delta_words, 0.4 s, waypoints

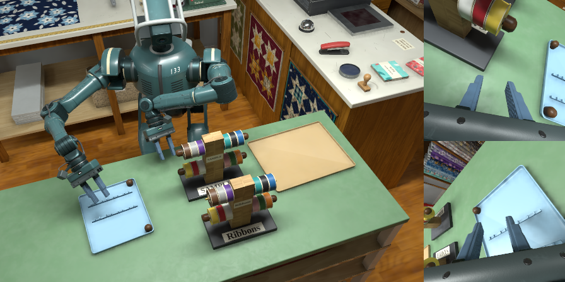R -392 1106 778, 52 67 -53, -84 52 -17, 39. L -179 1131 992, 32 73 -60, -83 -8 -55, 39. Base. Camera 1219, 0 73 69, 100 1 0

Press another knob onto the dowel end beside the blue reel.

R right 6 down 10 near 7 tipnear 1 tipleft 2 L left 149 down 29 near 66 tipaway 4 cw 5 tipright 2 B500500500
